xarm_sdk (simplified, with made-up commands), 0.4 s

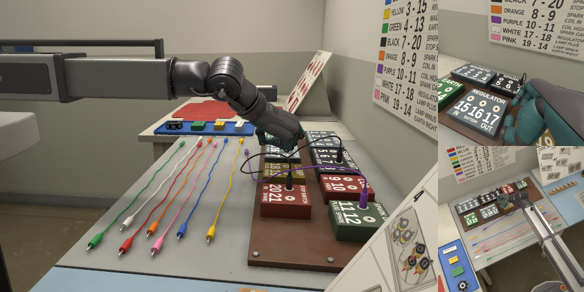R 826 145 77, -3 49 -87, 100 4 0, 6, tips 17 30 104, 18 66 105, 6 36 86, -9 31 78, -18 32 70. Base. Camera 840 -609 314, -20 93 -30, 98 20 -2
arm.set_servo_cartesian([825.9, 144.6, 77.1, -179.7, -29.4, 92.4])
arm.set_gripper_position(56)
arm.move_thumb(17.1, 29.9, 104.0)
arm.move_index(17.7, 65.9, 105.2)
arm.move_middle(6.1, 36.2, 86.3)
arm.move_ring(-9.1, 31.1, 78.3)
arm.move_little(-18.4, 32.2, 70.1)
base.move(0.0, 0.0, 0.0)

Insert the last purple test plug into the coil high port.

arm.set_servo_cartesian([776.0, 222.9, 51.9, -180.1, -26.6, 99.6])
arm.set_gripper_position(57)
arm.move_index(17.6, 65.8, 105.2)
arm.move_middle(6.0, 35.9, 86.2)
arm.move_ring(-9.2, 31.0, 77.9)
arm.move_little(-18.0, 32.3, 70.1)
base.move(-0.1, -0.2, 0.0)
